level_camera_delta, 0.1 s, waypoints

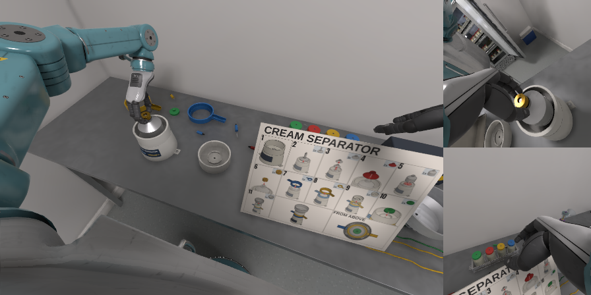R 342 256 250, -26 79 56, 90 0 43, 26, tips 15 19 124, 15 75 126, 7 44 74. L -256 411 448, 0 100 -1, 14 0 99, 35, tips 15 -22 125, 24 -72 125, 6 -72 125. Base. Head 20 53. Camera 590, 0 80 60, 100 0 0

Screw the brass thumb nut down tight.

R500500500500499500499t501500500m500499500 L499501499500442500501t500500500i500500500m500500500 B500499500 E498500
